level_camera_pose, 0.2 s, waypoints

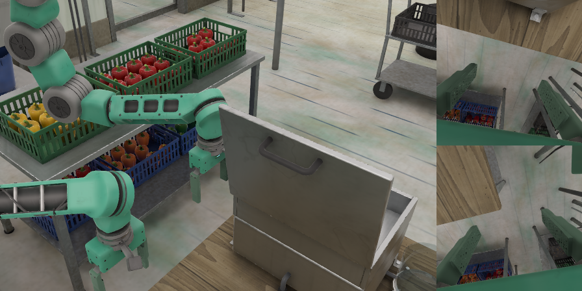R -198 786 597, 0 100 0, -63 0 -77, 104. L -17 785 893, 0 100 0, -63 0 -77, 104. Base. Camera 1759, 0 59 81, 100 0 0
R451696399500600500437500423104 L496696473500600500437500423104 B500500500

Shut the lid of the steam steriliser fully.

R450697399500600500437500423104 L495697473500600500437500423104 B502505500
